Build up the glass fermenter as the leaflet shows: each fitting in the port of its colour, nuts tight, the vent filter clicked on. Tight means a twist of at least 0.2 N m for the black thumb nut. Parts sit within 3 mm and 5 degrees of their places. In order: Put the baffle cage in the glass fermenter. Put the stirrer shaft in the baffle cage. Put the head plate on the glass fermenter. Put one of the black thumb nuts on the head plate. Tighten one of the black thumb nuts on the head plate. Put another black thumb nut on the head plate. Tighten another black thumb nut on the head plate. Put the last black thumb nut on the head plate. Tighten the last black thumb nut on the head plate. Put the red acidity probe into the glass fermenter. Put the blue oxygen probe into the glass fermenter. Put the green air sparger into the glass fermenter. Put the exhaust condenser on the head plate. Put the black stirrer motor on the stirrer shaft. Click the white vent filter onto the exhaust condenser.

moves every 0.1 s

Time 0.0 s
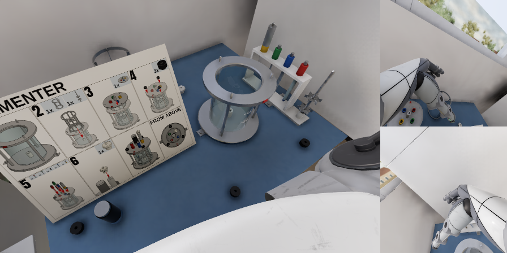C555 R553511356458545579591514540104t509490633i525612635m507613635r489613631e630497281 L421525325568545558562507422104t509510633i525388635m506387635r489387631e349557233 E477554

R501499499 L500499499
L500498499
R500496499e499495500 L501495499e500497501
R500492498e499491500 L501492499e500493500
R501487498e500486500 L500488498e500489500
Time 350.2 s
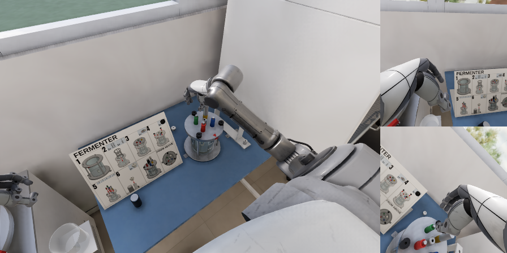C548 R504630393493598517427483566043t514521634i525581635m507581635r489544571e585624317 L391624300540582541571500430018t516473622i518425623m507453580r489457571e353557186 E466548

R464518457509489505500
R464519457509489506500
R465518457508489505500
R466519457507489505500
R466520458506489504500
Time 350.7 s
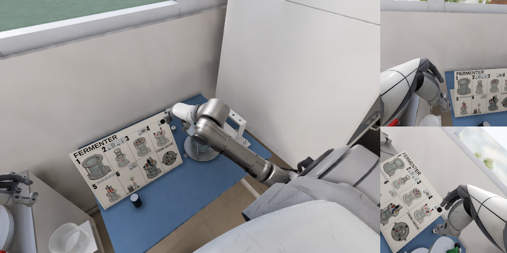C548 R485639372481594530418468547050t513517634i525584635m507584635r489544571e580636300 L391624300540582541571500430018t516473622i518425623m507453580r489457571e353557186 E466548

R466521459504489502500
R465522460501489500500
R466523460499489498500
R466524461497490497500
R467525462495490495500e477507497
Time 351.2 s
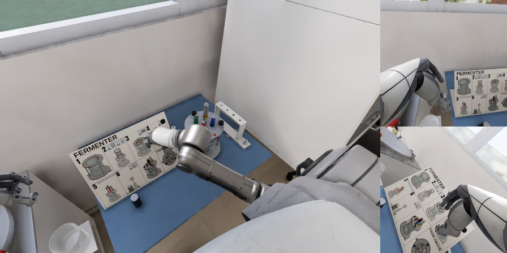C548 R467651351477593528410468531050t513517634i525584635m507584635r489544571e573641291 L391624300540582541572500430018t516473622i518425623m507453580r489457571e353557186 E466548

R467526463493490493500
R466526464492490492500
R466527464491490491500
R467527465491490490500
R469529467491490490500
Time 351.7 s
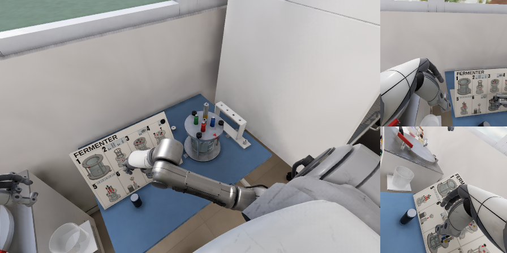C548 R449666332488599511402486517050t513517634i525584635m507584635r489544571e558644294 L391624300540582541572500430018t516473622i518425623m507453580r489457571e353557186 E466548

R472532470491492491500
R480531478493494492500
R490526487495497495500
R497517495497499497500
R500508499
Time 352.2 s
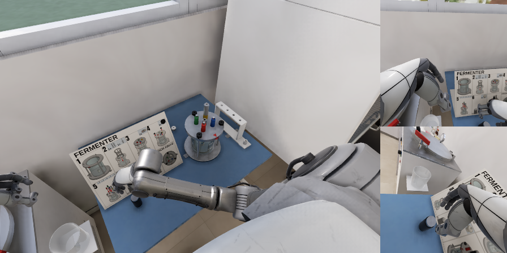C548 R441680322500600500400500509050t513517634i525584635m507584635r489544571e548644295 L391624300540582541572500430018t516473622i518425623m507453580r489457571e353557186 E466548

R501501500
hold
hold
hold
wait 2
R503500501
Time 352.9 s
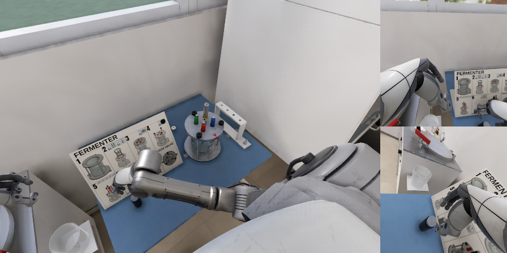C548 R441681322500600500400500509050t513517634i525584635m507584635r489544571e547644295 L391624300540582541572500430018t516473622i518425623m507453580r489457571e353557186 E466548

hold
R502499501
hold
R501499500
R502501499
R504509496500499501500
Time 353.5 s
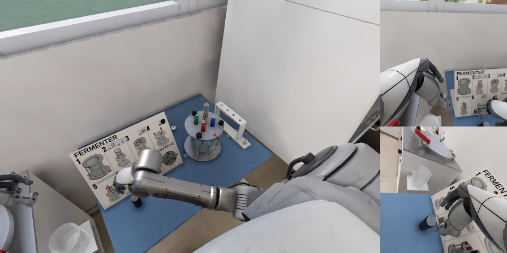C548 R441681322500600500400500509050t513517634i525584635m507584635r489544571e548644296 L391624300540582541571500430018t516473622i518425623m507453580r489457571e353557186 E466548

R507518494
R507524494
R505526495
R503523497
R502520498t500503500i500499500m500498500
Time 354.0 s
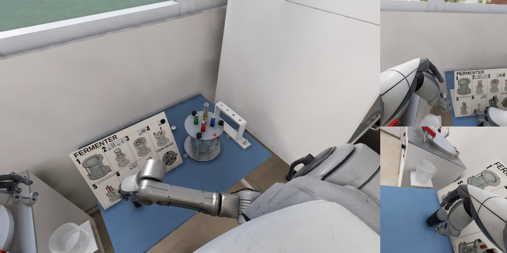C548 R443693320500600500400500508050t513517634i525584635m507584635r489544571e550645292 L391624300540582541572500430018t516473622i518425623m507453580r489457571e353557186 E466548

R501512499t501506500i500495500m500495500
Rm500495500
R502500500t501505500i500495500m500495500
Rt501504500i500496500m500495500
Rt501504500i500496500m500495500
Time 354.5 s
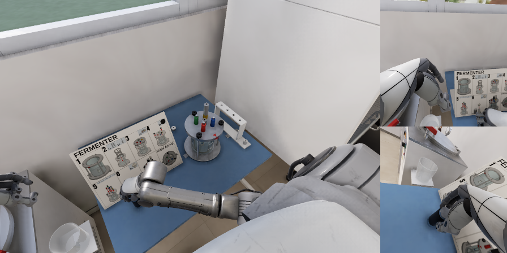C548 R443696320500600500400500508036t514525634i525577635m507576635r489544571e551645291 L391624300540582541571500430018t516473622i518425623m507453580r489457571e353557186 E466548

Rt501504500i500496500m500495500
Rt501504500i500496500m500495500
Rt500499500i500496500m500499500
Rt500506499i500498500m500496499
Rt502522494i499491498m499489496r500500498
Rt504536487i498485495m499483493r500500497
R501498499t503528490i498487496m499486494r500500497
R501495499t503528491i498485496m499485494r500500497
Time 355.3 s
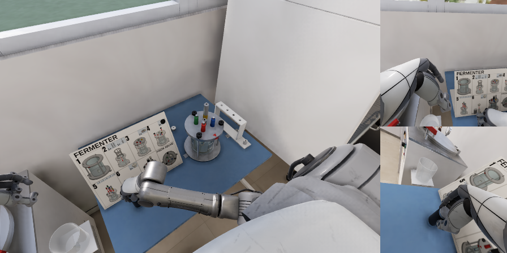C548 R443696320500600500400500508027t515529634i526574635m507573635r489544568e551645291 L391624300540582541571500430018t516473622i518425623m507453580r489457571e353557186 E466548

R501491500t502528491r500500497
R502486501t503532488i498483495m500483493r500500497
R504481503t504536486i498481494m500482492r500500497
R508474507t504539483i497479493m500480491r500501497e503498507
R515469515t504539483r500501497
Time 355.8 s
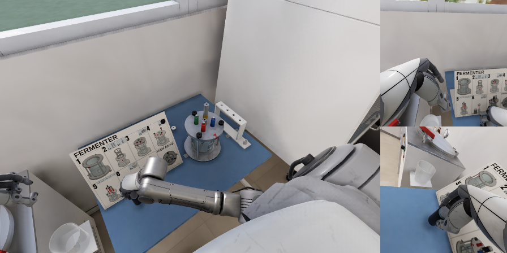C548 R444689321499600500400499508027t515530634i526574635m506572635r489544564e552644293 L391624300540582541571500430018t516473622i518425623m507453580r489457571e353557186 E466548

R523466523t504538483
R529465530500499500500t504538484r500501498
R532465533t504538484
R533466535t504538484r500501499
R533467535t504538484
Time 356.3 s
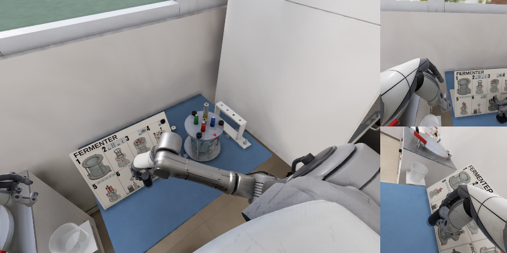C548 R458672336499600500400499508027t515530634i525574635m507572635r489546561e563639304 L391624300540582541571500430018t516473622i518425623m507453580r489457571e353557186 E466548

R533467535t503538484
R534467535t503538484
R534466535500499500500t503538484e522479525
R534466535t503538484
R533466535t503538484
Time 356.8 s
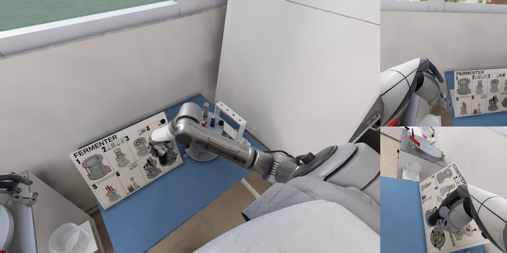C548 R474656353499600500400499507027t515530634i525574635m507572635r489546561e575629316 L391624300540582541571500430018t516473622i518425623m507453580r489457571e353557185 E466548

R533467535t503538484
R533468535t503538484
R533467535t503538484
R533467535t503538484e515474519
R534467534500499499500t503538484e514475517
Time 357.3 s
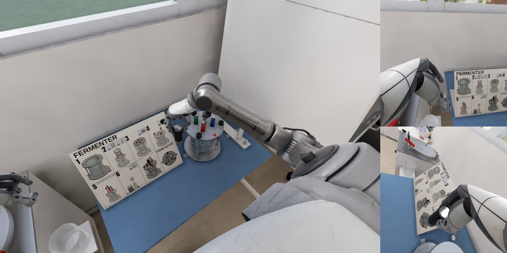C548 R489641370499600500400499507027t515530634i525574635m507572635r489546561e586615327 L391624300540582541571500430018t516473622i518425623m507453580r489457571e353557185 E466548

R534467533t503538484
R533467534t503538484
R533468535500500500500t503538484
R534472535t503538484
R535484536t502538484
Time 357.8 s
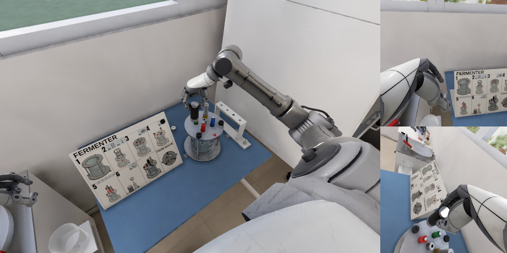C549 R508624389499600500400499505027t515530634i525574635m507572635r489546561e593602334 L391624300540582541571500430018t516473622i518425623m507453580r489457571e352557185 E466548

R534498535t502538484m499481492
R526518526t502538484
R515531515t502538484
R506532504t502538484
R502523499t502538484
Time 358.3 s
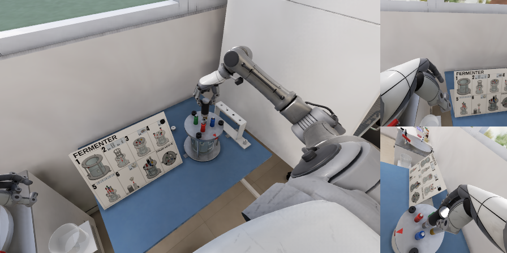C549 R519633401499600499400499506027t515530634i525574635m506572635r489546561e594601333 L391624300540582541572500430018t516473622i518425623m507453580r489457571e352557185 E466548

R500511497t502538484
R499502498t502538484
Rt502538484
R500498499500499500500t502538484
Rt501538484
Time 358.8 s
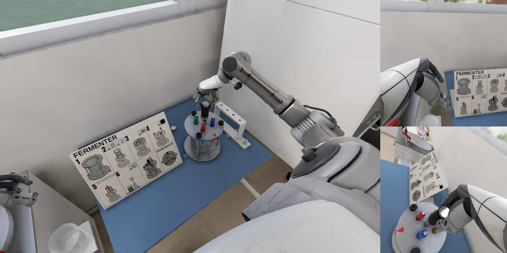C549 R519637401500600500400500506027t515530634i525574635m506572635r489546561e594602333 L391624300540582541572500430018t516473622i518425623m507453580r489457571e352557185 E466548

Rt501538484
Rt501538484
Rt501538484
R500497497t501538484
R499497497t501538484
Rt501538484
R499498498t500538484
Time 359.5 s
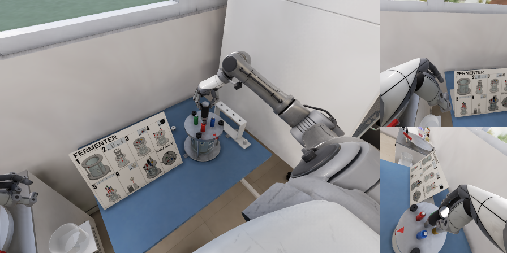C549 R518637401500600500400500505027t515530634i525574635m506572635r489546561e594602333 L391624300540582541571500430018t516473622i518425623m507453580r489457571e352557185 E466548

R500498498t500538484
Rt500538484
R501500499t500538484i498478492
R501506500500500501500t500538484
R501511500499500501500t500538484
R501512499t500538484
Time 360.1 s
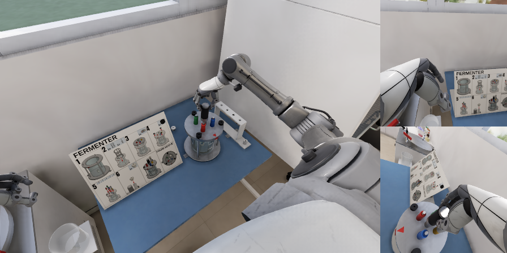C549 R519639401499600499400499505026t515530634i526573635m506571635r489546561e593603332 L391624300540582541571500430018t516473622i518425623m507453580r489457571e352557185 E466548

R500511499t500538484
R500510498t500538484
R500508498t500538484
Rt500538484
Rt499538484
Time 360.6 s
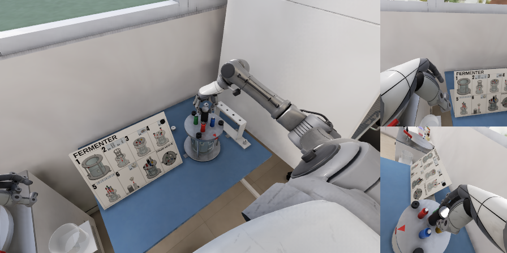C549 R519644401499600499400499505026t515530634i527573635m506571635r489546561e592605332 L391624300540582541571500430018t516473622i518425623m507453580r489457571e352557185 E466548

Rt499538484
Rt499538484
Rt499538484
Rt499538484
R500501499t499524492i497487496m501489496
Rt500504499i500498499m500498499
Rt500499500i500501500m500501500
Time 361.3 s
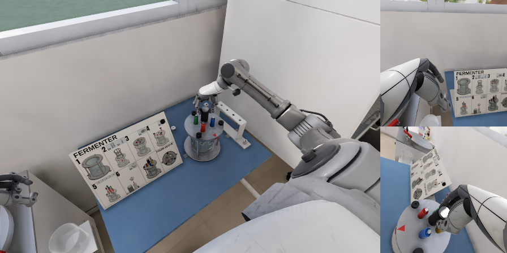C548 R518644402499600499400499505029t515528634i526574635m506572635r489546561e592605332 L391624300540582541571500430018t516473622i518425623m507453580r489457571e352557186 E466548

hold
Ri500501500m500501500
Rt500500499i500501500m500501500
Rt500497500i500504500m500504500
Rt499492500i500507500m500508500r500498504
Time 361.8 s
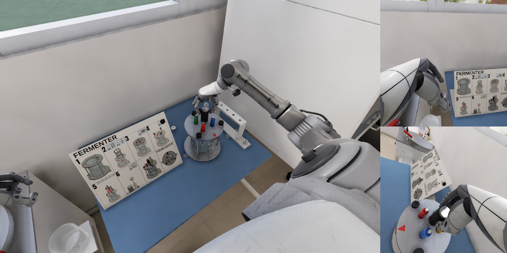C549 R518645401499600499400499505035t514525634i527577635m506575635r489546561e592605332 L391624300540582541571500430018t516473622i518425623m507453580r489457571e352557185 E466548

Rt499493500i499506500m501507500r500497507
Rt499497500i499503500m501504500r500498508
R501495499r500499506e497502500
R501487499i500499500r500500504
R500478498
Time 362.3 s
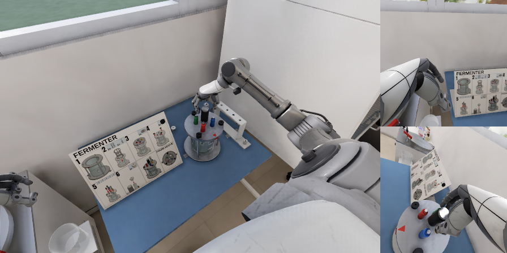C549 R519642401499600499400499505044t514521634i526581635m507581635r489543570e592605332 L391624300540582541571500430018t516473622i518425623m507453580r489457571e352557185 E466548

R500470499
R500469499
R500474499
R500482499
R501491499
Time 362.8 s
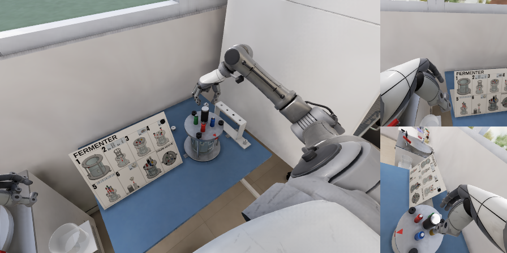C548 R519630401499600499400499505044t514521634i526581635m507581635r489543571e594600335 L391624300540582541572500430018t516473622i518425623m507453580r489457571e352557185 E466548

hold
hold
R500499499
hold
hold
hold
R500499499
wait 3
B502498505
B506494517
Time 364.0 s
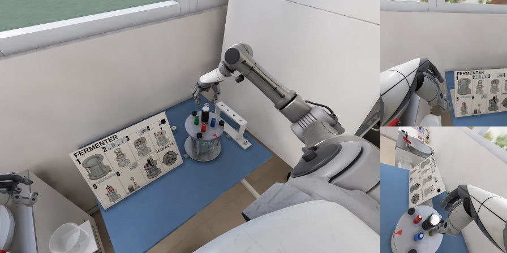C548 R518630401499600499400499505044t514521634i526581635m507581635r489543571e593600335 L391624300540582541571500430018t516473622i518425623m507453580r489457571e352557186 E466548

B512490532
B517486546
B522482557
B525479567
B528477574
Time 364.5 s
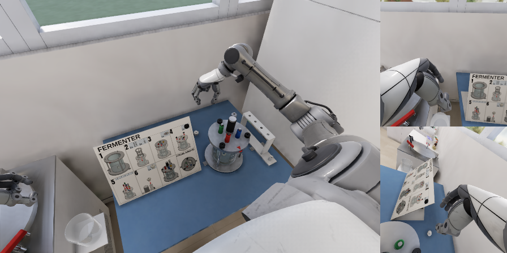C549 R518630402499600499400499505044t514521634i526581635m507581635r489543571e596600331 L391624300540582541572500430018t516473622i518425623m507453580r489457571e351557188 E466548

B529476578
B529476579
B528478576
B527479571
B523481562
